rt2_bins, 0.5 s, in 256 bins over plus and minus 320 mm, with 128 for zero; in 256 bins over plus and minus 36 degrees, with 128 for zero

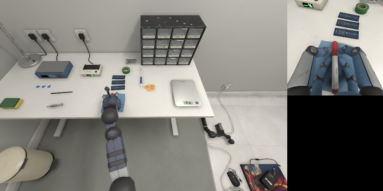R 625 228 620, 72 27 -64, -18 -82 -55, 29, tips 0 -23 146, 20 0 145, 2 22 146, -22 -4 146. Base. Head 4 57. Camera 270 5 1231, 54 4 -84, 7 -100 0

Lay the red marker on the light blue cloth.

0 128 128 130 128 128 128 184 128 128 128 128 128 128 127 128 128 128 129 128 128 128 128 128 128
